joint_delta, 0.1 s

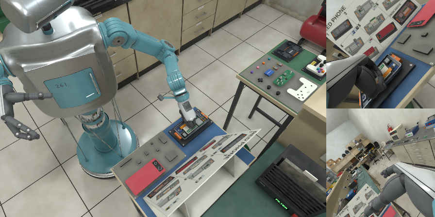R joints 84 35 -40 141 45 -98 148, 447 -68 428, 47 85 -23, 84 -51 -19, 96, tips 15 -12 123, 21 106 124, 4 106 125. L joints -6 49 11 122 34 -70 26, 428 420 20, 5 4 -100, -99 -15 -5, 0, tips 17 -40 106, 19 -52 107, 6 -43 74. Torso joints 310. Base. Camera 907 107 930, -54 22 -81, 40 91 -2

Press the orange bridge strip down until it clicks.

R502498498496499500499500 L500497492491497504497500t501500501i500499501m500500500 B500500500
